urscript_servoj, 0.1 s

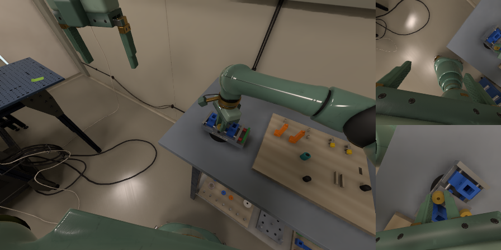R joints 90 17 -89 86 115 -106 -15, 513 -50 90, 0 0 -100, 89 46 0, 24. L joints 145 50 -112 104 162 -120 92, 443 259 358, 0 0 -100, 0 -100 0, 110. Torso joints 285. Base. Camera 161 14 514, 61 12 -78, 19 -98 0
servoj([1.5732, 0.3052, -1.5518, 1.5057, 2.0013, -1.8556, -0.2532]) # right
rq_move(199) # right
servoj([2.5277, 0.8679, -1.9462, 1.8133, 2.8198, -2.0988, 1.6000]) # left
rq_move(0) # left
set_torso([0.285])
set_base([0.000, 0.000, 0.0000])

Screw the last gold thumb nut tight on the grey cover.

servoj([1.6223, 0.3021, -1.6211, 1.5002, 2.0210, -1.7876, 0.2070]) # right
rq_move(254) # right
servoj([2.5273, 0.8674, -1.9461, 1.8117, 2.8201, -2.0992, 1.5992]) # left
set_base([0.000, 0.000, -0.0002])
